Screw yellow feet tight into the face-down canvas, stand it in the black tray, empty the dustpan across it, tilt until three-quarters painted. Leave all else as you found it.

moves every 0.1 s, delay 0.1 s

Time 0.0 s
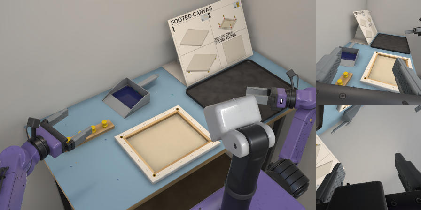C542 R575706491404507526473458413094e602769431 L435688441562507578577512438094e418678317

hold
R500498500 L500498500
R500493500e500493500 L500493500e500493500
R500485500e500485500 L500485500e500485500
R500477500e500477500 L500477500e500477500
R500470499e500472502 L500470499e501473500
R500467500e501470504 L500467499e501471500
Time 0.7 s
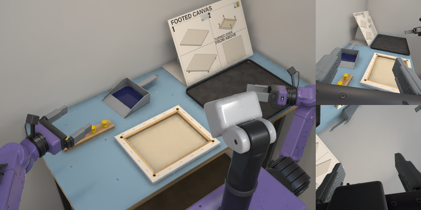C542 R575701491404507526473458413094e602763432 L435683441562507578577512438094e418672317

R500469500e501471503 L500468500e501471500
R500472500e500472501 L500472500e500472500
R500473500e500473499 L500474500e500473500
R500472500e500472500 L500472500e500472500
R500472500e500472500 L500472500e500473500
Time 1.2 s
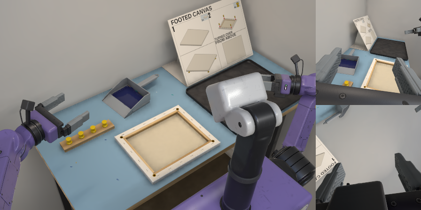C542 R575689491404507526473458413094e603751433 L435671441562507578577512438094e419660317

R500473500e499473500 L500473500e500473500
R500474500e499473499 L500474500e500473500
R500472500e500473500 L500473500e500472500
R500472500e500473500 L500472500e500473500
R500475499e500474498 L500475500e500474500
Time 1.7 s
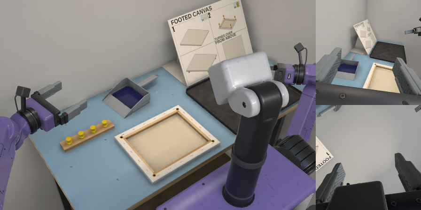C542 R575677491404507526473458413094e603739433 L435659441562507578577512438094e419649317

R500481500e499477495 L500480500e499477500
R500489500e499485495 Le499484500
L500495500
hold
R500499500
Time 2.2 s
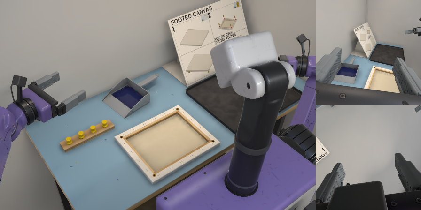C542 R575671491404507526473458413094e602734431 L435653441562507578577512438094e418643317

hold
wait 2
R501499500
R502498502501502500500
R504497503502503501500e494500503
R506495505504505502500e489500504
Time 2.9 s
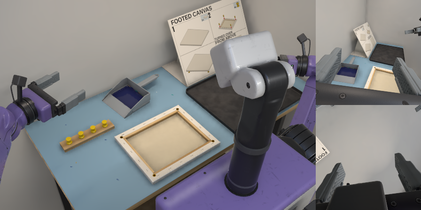C542 R575671491404507528472459413094e602733432 L435653441562507578577512438094e418643317

R509493506505507502500e485500506
R512491508505509503500e483499507
R514491510506511503500e481499509
R517490511506513504500e477498510
R519489512506514504500e474496512
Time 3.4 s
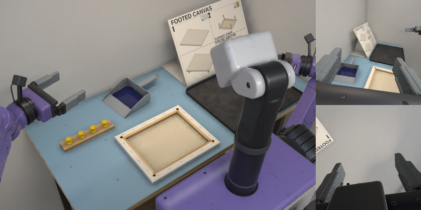C542 R580667494408500540462464415094e595733435 L435653441562507578577512438094e418643317

R522489513506516505500e470494513
R525490513506517506500e467492514
R528491513505519507500e463490514
R530493513504520508500e460487515
R531496513502521510500e457483516
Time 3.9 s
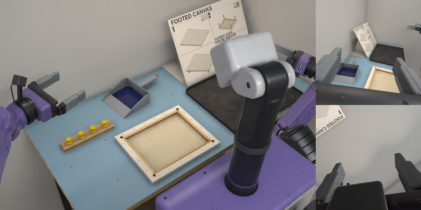C542 R591663500422489561445467423094e581730441 L435653441562507578577512438094e418642317

R531501513500520511500e454480516
R530505512498520512500e452475516
R528511511495520513500e451470514
R524516510493519514500e449465512
R518522509490517515500e449459510
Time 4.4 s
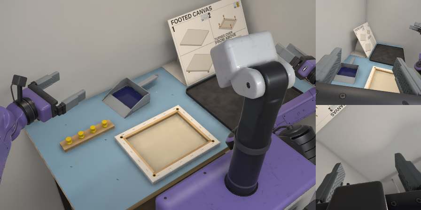C542 R603666504445479581433454442094e562719447 L435653441562507578577512438094e418643317

R510527508488514515500e449454508
R500533508485510515500e451450505
R491538508482507510500e457452501
R485543507481502503500e469460500
R484547505480499497500e480469500
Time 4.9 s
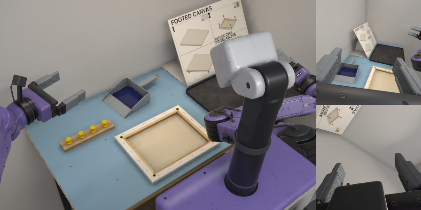C542 R603680508461488591435433464094e543700449 L435653441562507578577512438094e418643317

R492545502481499501500e489466506
R507536499484505515500e494455512
R516526498488510531500e500441517
R515518498491513541500e503433515
R504510501495511545500e505427510
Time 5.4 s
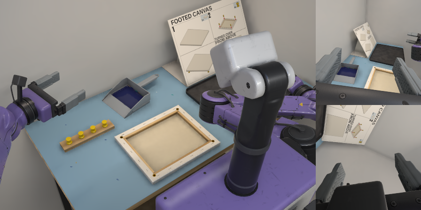C542 R605694508468498595454413483094e540681454 L435653441562507578577512438094e418643317

R492503504498508545500e504425503
R480497507500505545500e506423496
R470492509500502545500e509423489
R461487510500499546500e513423483
R453481510500496546500e517425477
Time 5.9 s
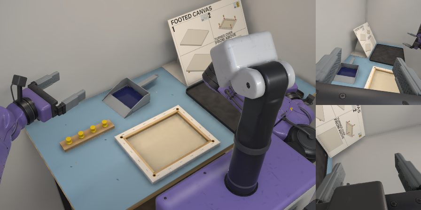C542 R597693511483482597516402485094e543649452 L435653441562507578577512438094e418643317

R446474509501493546500e521427471
R440466508501490545500
R434457505501487544500
R424452500500482542500
R399472497491473529500e535452463
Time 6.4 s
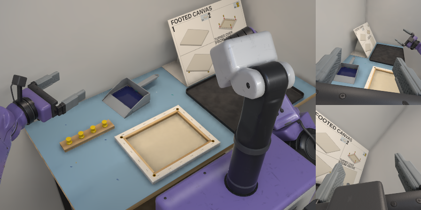C542 R572679514485470594574433490094e553620437 L435653442562507578577512437094e418643317

R374508492482465504500e533469480
R360540483479458480500e529485497
R361555468484455464500e523495507
R371553452492453459500e522499511
R385544438501451458500e522499511
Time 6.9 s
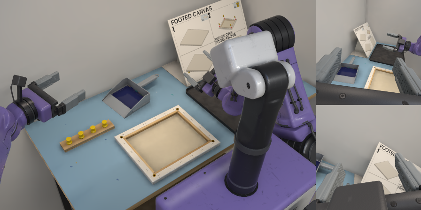C542 R519690506436500577552426543094e564612434 L435653442562507578577512438094e418643317

R401532430509451460500e523500511
R417522429517452462500e523500510
R432514432523454465500e523501510
R445506439529457468500e523502510
R457500448534460472500e523503510
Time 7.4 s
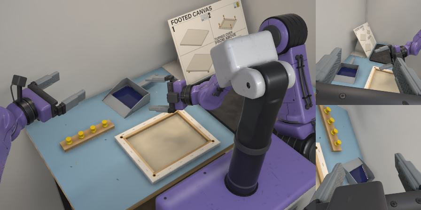C542 R483699478409532528478408533094e573612437 L435653441562507578577512438094e418642317

R466492459538463475500e522504510
R474487471541466478500e522504510
R482483484541471480500e523505510
R493486495537478481500e524507512
R506493504530485482500
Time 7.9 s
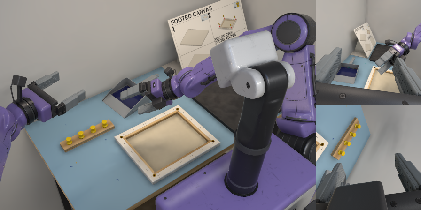C542 R472694466415552510448422465094e581613440 L435653441562507578577512438094e418643317

R519502508522491482500
R527509511517495483500
R531511512514496483500
R531510512513497484500e527516513
R530507512512497484500e527518514
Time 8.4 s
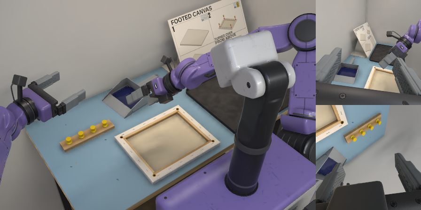C542 R482696470429568518437449442094e594620447 L435653441562507578577512438094e418643317

R530506512511497485500e526518512
R530504513511497486500e524517510
R529503513510497487500e522517508
R527501513509498488500e520515506
R526501512508498489500e518515505
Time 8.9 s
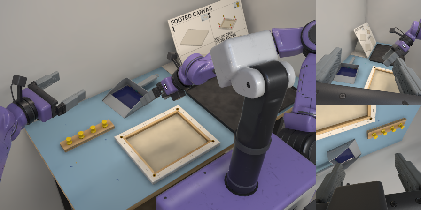C542 R494697476442577527432472433094e604627451 L435653441562507578577512438094e418643317

R524500511508498490500e516514504
R522500510507498491500e514513504
R520499510507499492500e512511503
R517498509506499493500e510510503
R515499508505499494500e508508502
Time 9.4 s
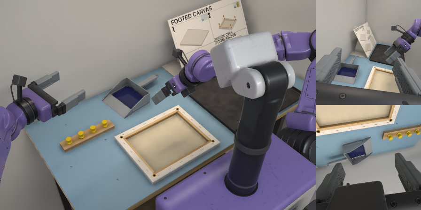C542 R503697480451581534431488429094e611632453 L435653441562507578577512438094e418643317

R512499506504499495500e506506501
R509499504503500496500e505505501
R507499503502500497500
hold
hold
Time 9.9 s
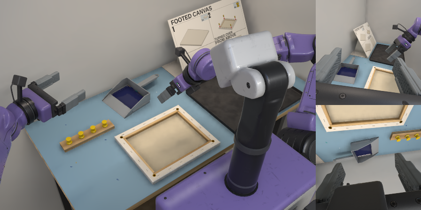C542 R507697482456582537431495428094e613634453 L435653441562507578577512438094e418643317

hold
hold
B503500502
B513500508
B530500517
B545501525
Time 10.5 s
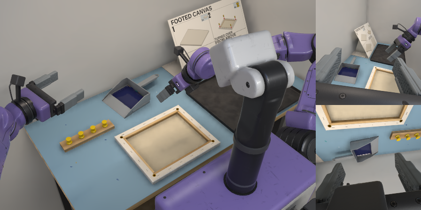C542 R502696484455581536432495427094e608634459 L432652442560507579578513439094e416643318

L494504505 B553501530
R495503504 B552501530
B543501524
B528501516
hold
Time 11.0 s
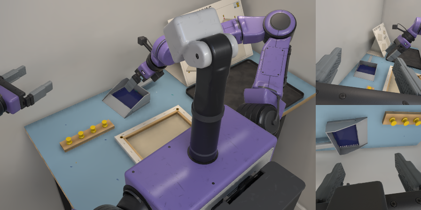C542 R474697500452582531439495421094e584634482 L407654451553507584584511446094e405643325

R505497496
hold
R502500500
hold
hold
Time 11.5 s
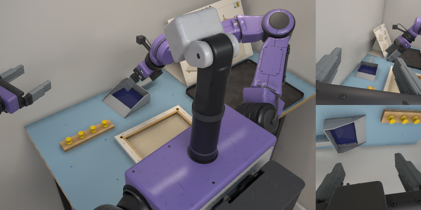C542 R475697499452582532439495421094e584634482 L408653451553507584584512446094e405643325

L500500500
hold
hold
hold
hold
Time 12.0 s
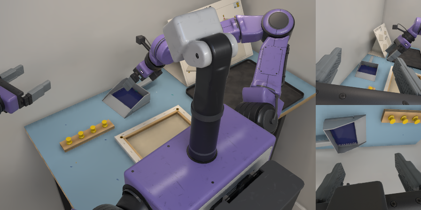C542 R475697499452582532439495421094e584634482 L408653451553507584583512446094e405643325

hold
R492510497497500495460 L501511500494500503460
R484522495493500490460 L503525499488500507460
R471538492489500482460 L503542499480500513460
R462548489485500478483 L502556499474500516474
